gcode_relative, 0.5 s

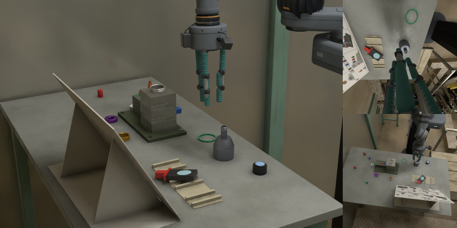R 511 -47 175, 3 11 -99, -70 -70 -10, 37. Camera 1237 1213 719, -40 -83 -38, -90 44 -2

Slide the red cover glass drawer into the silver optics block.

G91 G1 X32.8 Y16.7 Z-12.2 A1.2 B2.6 C-20.7 S37.4
